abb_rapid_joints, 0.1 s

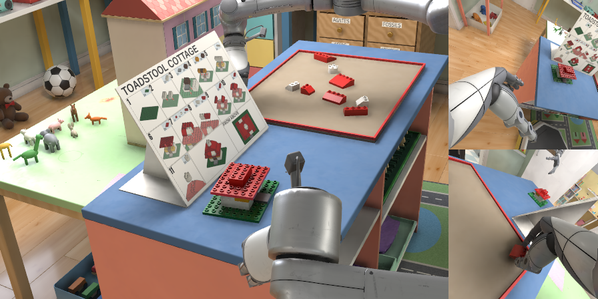R joints 58 75 -61 57 130 -85 -95, 603 -570 43, 0 -1 -100, 9 100 -1, 13, tips 15 31 134, 16 72 135, 7 48 68, -11 47 60. L joints 51 69 -41 75 -62 81 -157, 604 298 176, -53 -63 -57, -83 25 50, 104, tips 9 10 133, 25 -112 135, 6 -113 135, -11 -113 131. Torso joints 591. Base. Camera 719 974 716, -3 -88 -48, -100 7 -7
T_ROB_R: MoveAbsJ [58.4,75.3,-61.3,57.4,130.0,-85.0,-94.5], vmax, fine, tool0;
T_ROB_R: g_MoveTo 13.2;
T_ROB_R: Set_thumb [15.3,30.9,134.0];
T_ROB_R: Set_index [15.9,72.2,134.8];
T_ROB_R: Set_middle [7.0,48.4,67.7];
T_ROB_R: Set_ring [-10.6,46.9,60.2];
T_ROB_L: MoveAbsJ [50.9,68.7,-40.9,74.6,-61.8,81.3,-157.0], vmax, fine, tool0;
T_ROB_L: g_MoveTo 103.7;
T_ROB_L: Set_thumb [8.8,9.9,133.1];
T_ROB_L: Set_index [24.9,-112.4,134.9];
T_ROB_L: Set_middle [6.5,-112.6,135.3];
T_ROB_L: Set_ring [-11.4,-113.1,131.3];
Set_torso [591.1];
Set_base [0.0,0.0,0.0];

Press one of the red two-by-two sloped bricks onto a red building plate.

T_ROB_R: MoveAbsJ [58.6,82.2,-62.3,68.5,133.3,-81.7,-89.7], vmax, fine, tool0;
T_ROB_R: g_MoveTo 0.0;
T_ROB_R: Set_thumb [18.2,60.2,123.1];
T_ROB_R: Set_index [21.3,43.7,124.0];
T_ROB_R: Set_ring [-10.6,46.3,60.3];
T_ROB_L: MoveAbsJ [50.7,68.7,-40.9,74.8,-61.8,81.1,-157.1], vmax, fine, tool0;
Set_torso [593.6];
Set_base [0.0,0.1,0.0];
